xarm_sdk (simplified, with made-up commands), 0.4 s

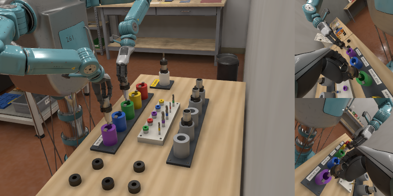R 323 -194 212, 0 1 -100, -4 100 1, 21, tips 15 28 124, 24 63 125, 5 67 125. L 324 6 213, 0 0 -100, -16 99 0, 22, tips 16 -28 124, 25 -65 126, 7 -65 125. Base. Camera 805 -1008 702, -31 83 -47, 95 32 -6
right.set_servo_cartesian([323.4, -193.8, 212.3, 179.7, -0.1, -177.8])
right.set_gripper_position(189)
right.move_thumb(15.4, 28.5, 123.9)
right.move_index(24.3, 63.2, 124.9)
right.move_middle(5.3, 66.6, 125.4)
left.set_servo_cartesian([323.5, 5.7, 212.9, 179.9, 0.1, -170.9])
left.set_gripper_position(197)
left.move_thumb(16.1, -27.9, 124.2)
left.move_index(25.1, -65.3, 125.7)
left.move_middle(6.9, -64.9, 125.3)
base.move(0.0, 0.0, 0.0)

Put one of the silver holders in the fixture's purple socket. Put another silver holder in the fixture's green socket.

right.set_servo_cartesian([319.0, -194.8, 198.0, 179.7, 0.0, -177.8])
right.set_gripper_position(57)
right.move_thumb(17.8, 56.7, 113.1)
right.move_index(22.1, 50.6, 120.8)
right.move_middle(5.3, 50.5, 118.4)
left.set_servo_cartesian([324.2, 5.3, 197.0, 179.9, 0.0, -170.9])
left.set_gripper_position(68)
left.move_thumb(19.9, -57.4, 112.4)
left.move_index(21.8, -48.8, 120.2)
left.move_middle(5.7, -50.9, 119.3)
base.move(-0.1, -0.2, 0.0)
